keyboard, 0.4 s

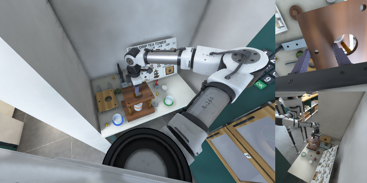R -17 524 410, 1 100 0, 36 -1 -93, 56. Base. Head 9 54. Camera 1448, 0 81 59, 100 0 0

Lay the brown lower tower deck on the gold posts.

> a1 f3 x10
